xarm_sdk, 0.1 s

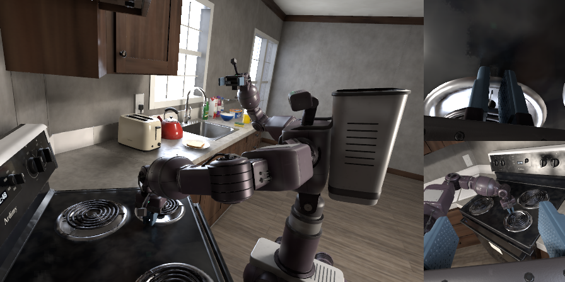R 524 -59 1406, 1 100 -7, 99 -2 -14, 94. L 508 514 932, 1 0 -100, 97 25 1, 14. Camera 15 1095 1475, 42 -86 -30, -88 -47 11
right.set_servo_cartesian([524.0, -58.7, 1405.6, -117.3, -81.1, 26.7])
right.set_gripper_position(850)
left.set_servo_cartesian([507.6, 514.2, 932.2, 179.5, 0.1, 104.7])
left.set_gripper_position(129)

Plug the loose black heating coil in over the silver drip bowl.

right.set_servo_cartesian([523.9, -58.6, 1405.6, -117.3, -81.1, 26.8])
left.set_servo_cartesian([507.0, 516.9, 950.0, 179.4, -0.6, 104.7])
